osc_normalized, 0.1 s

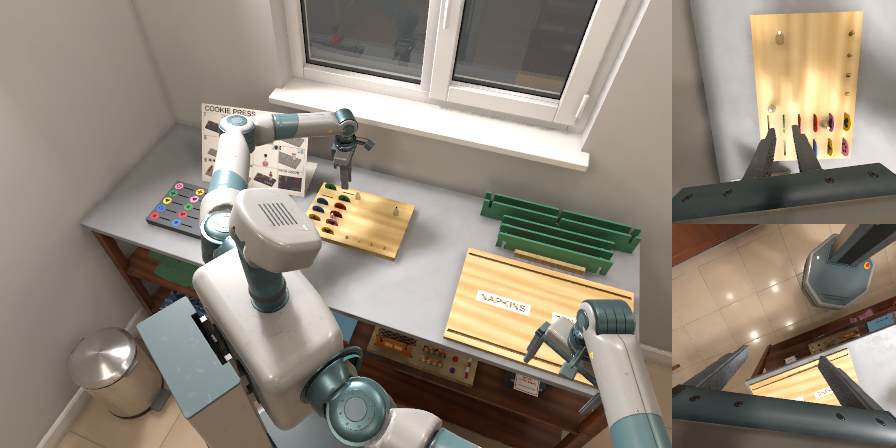R 470 -393 333, 0 0 -100, 0 100 0, 128. L 615 514 123, -1 -1 -100, -80 -61 1, 30. Base. Camera -101 -451 1330, 36 53 -77, 80 -60 -4

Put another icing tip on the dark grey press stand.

[0.000, -0.002, -0.001, 0.000, 0.000, 0.000, -1.00, 0.049, -0.016, -0.068, 0.000, 0.000, 0.000, 0.53, 0.000, 0.000, 0.000]
